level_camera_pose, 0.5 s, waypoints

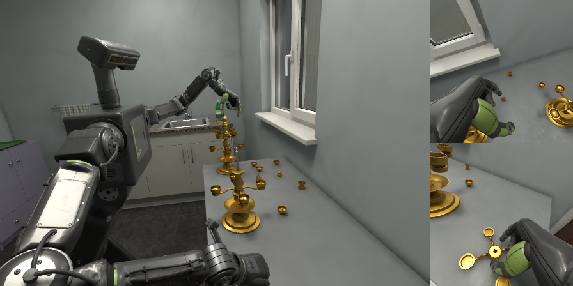R 48 530 461, -12 91 41, 96 1 26, 28, tips 15 17 124, 15 77 125, 7 44 74, -10 40 66, -22 39 60. L 66 158 1030, -8 93 -37, -97 -16 -20, 41, tips 15 -8 124, 15 -85 126, 6 -44 74, -10 -40 66, -22 -39 59. Base. Camera 572, -2 28 96, 100 8 0
R512632365488591541596501526028t500500500i500500500m500500500r500500500l500500500 L516540508492593463403484480041t500500500i500500500m500500500r500500500l500500500 B500500500

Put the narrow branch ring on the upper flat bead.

R512638367489591540596500527017t500507500i500491500r500500499l500501499 L516540507492593463403484480041i500499500
